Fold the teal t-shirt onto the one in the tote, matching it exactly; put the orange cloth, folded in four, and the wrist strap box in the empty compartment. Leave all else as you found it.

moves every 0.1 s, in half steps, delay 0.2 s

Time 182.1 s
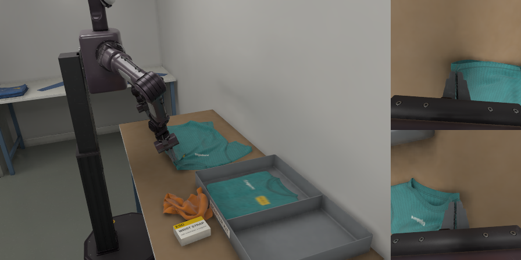C524 R462697597529595510409531471002e453582528 L416697741530595509590469530002e357570765

R474522490e490516497 L473520491
R474520490e496512501 L470520491
R471520489e492514499 L473518491
R470518491e486516495 L470518491
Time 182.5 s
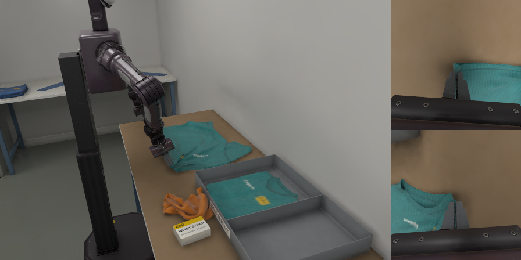C524 R457702595529595510409531471002e451585527 L410702739529595509590469530002e358572765

R471516489 L471516489
R470516488 L469516489e498514497
R469516489e489514499 L470514491e493512498
R469514489e484516495 L467514490e495510496
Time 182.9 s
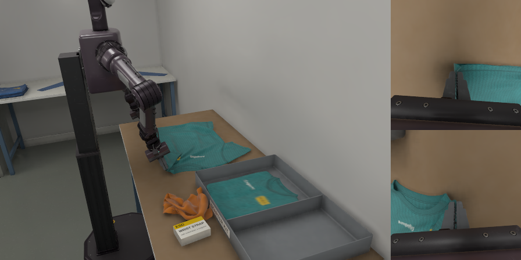C524 R451706594529595510409531471002e449589527 L404706737529595509590469530002e360574765

R467512487 L469512489
R471510489 L471510489
R475508491 L475508491
R479506493 L481506495
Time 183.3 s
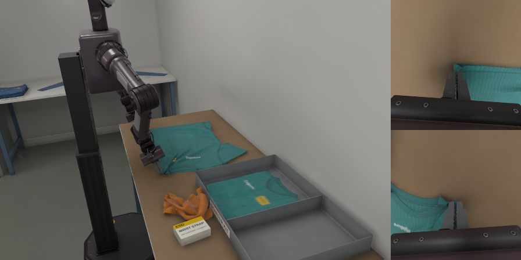C524 R444710591529595510409531471002e446592527 L397709735529595509590469530002e359577764

R486504495e492508499 L485504497
R492502496
hold
hold
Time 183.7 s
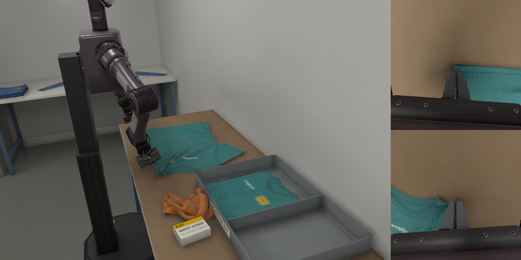C524 R440711590529595510410531471002e445594527 L393711734529595509590469530002e359578764

hold
R485500504498500501500 L496500498
R473500508498500504500 L493500498
R467498510 L492500499
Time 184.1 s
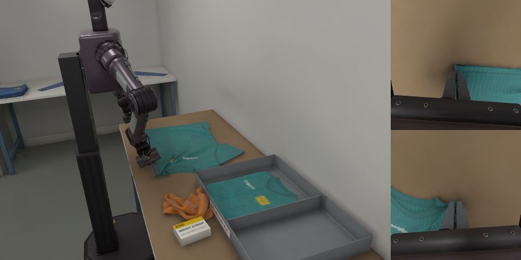C524 R440711590529595510409531471002e445594527 L393711734529595509590469530002e359578764

R469498512500500503500 L490498500
R469498512498500504500 L492498499
R469498512 L493500498
R469500512498500504500 L493500498500502500500
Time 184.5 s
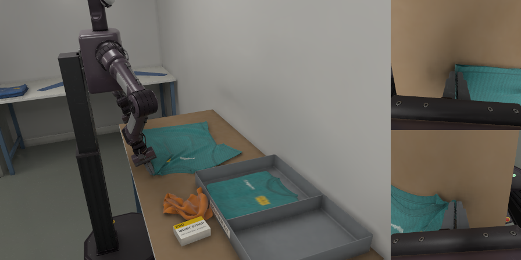C524 R433711593527596509409528471002e444597528 L392711734529595510590469530002e359578764

R470500511 L494500499
R484498505 L494500499
R493498501
R497500500
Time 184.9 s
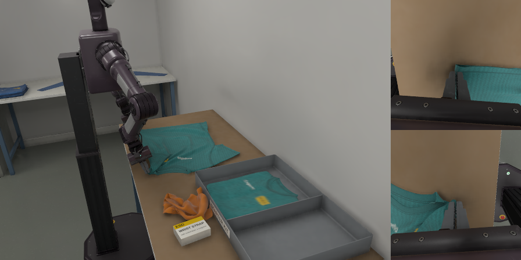C524 R427711595525597508408526470002e444600531 L391711734530595509590469529002e358578764

hold
R499500498
R499498498500500500523 L499498498501500502523
R498498497 L496496498
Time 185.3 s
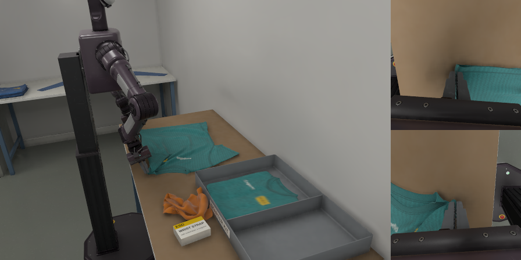C524 R427711596525597508408526470002e444600531 L391711734530595509591469529002e358578764

R495496496500500500528 L496494498500500500529
R493494498 L493494498
R493494498500500500519 L493494498500500500526
R493494498 L495494496
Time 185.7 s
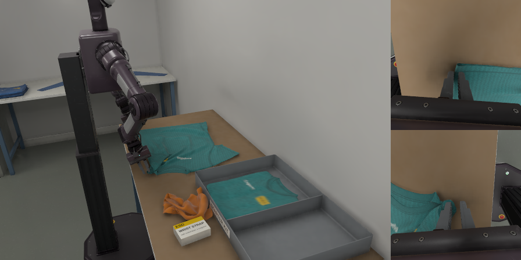C524 R426710595525597508408526470022e444600531 L390711733529595509591469529016e358578764

R495492496 L495492496
R495490496 L495490496
R496492498 L496490498
hold
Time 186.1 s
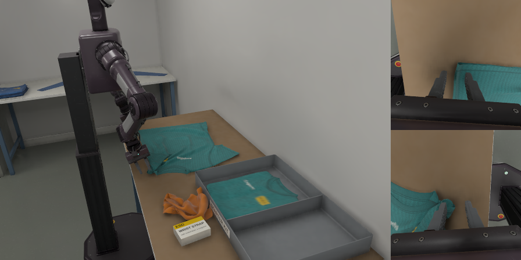C524 R425709595524597508408526470034e444600530 L389709733529595509591470529034e357577764

R499498498500500500503 L499496498500500500503
L499498498
hold
hold
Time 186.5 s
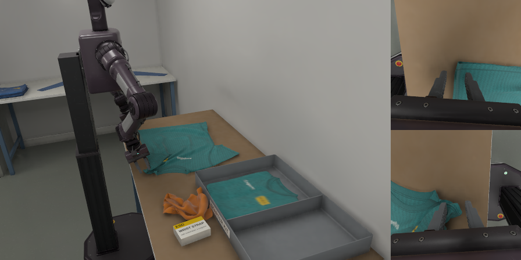C524 R425708595524597508408526470034e444599530 L389708733529595509591470529034e356576764

R499500498500500500503
hold
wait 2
R499488498501500502500 L499488498500500503503
R499474498500500503508 L499474498498500507509
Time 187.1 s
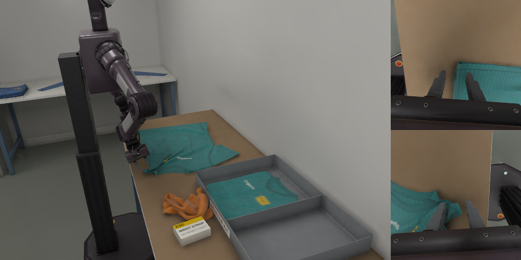C524 R425708595524597507408525470037e444599530 L389708733529595509591470529037e356576764

R500462500498500507500 L500462500496500511500
R503456500497500510513 L502454499495500514513
R511450501497500510500 L507446499495502514500
R518450504499500508500 L516444501497506512500
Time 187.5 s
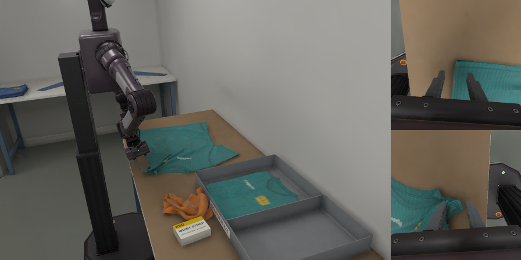C524 R425703595521597507407522470043e443595527 L389703733524597508592475530046e353570764

R529452505498500507500 L526448500499510508500
R539458505 L538454501499512506500
R551462503498500504500 L552458498499512506500
R558464506499500506500 L559458495501512504500
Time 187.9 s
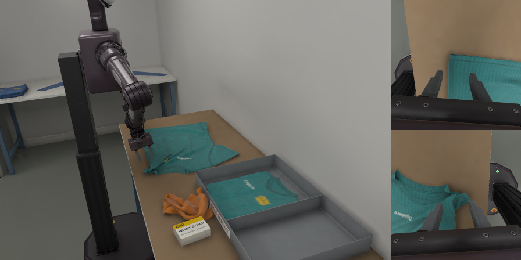C524 R429692596515599505406516470050e442587522 L392692733516599505595483526050e347562762

R565466505496500505500 L563460494501514504500
R566468507496500505500 L566462494499514506500
R566468507498500504500 L567462491501512507500
R565466508498500504500 L565460490502512506500
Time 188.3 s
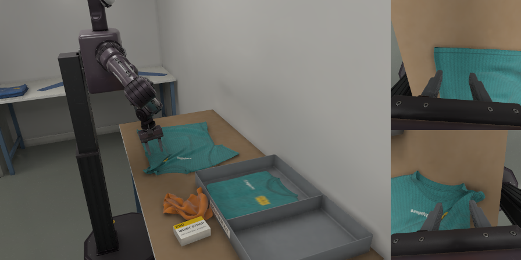C524 R442684598512599505406513470050e445584523 L405682733513599503598487516050e349563763

R558464513498500504500 L559460487501514504500
R554462514498500504500 L553458487499514506500
R549462515496500505500 L550456486499514506500
R548462516496500505500e534492524 L549454482501516504500
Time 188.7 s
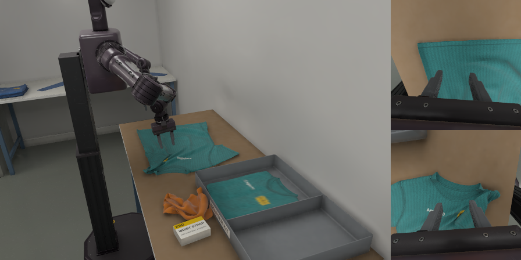C524 R457676600509600503405510470050e450584527 L420674731509600503599491506050e359569765

R548460516499500506500e534478524 L548454480501516504500
R547460514499500506500e537468525 L547456479499514506500
R545460513498500504500e536466527 L547454476498514504500
R544458514498498504500e534464527 L547454476498514504500e568492496
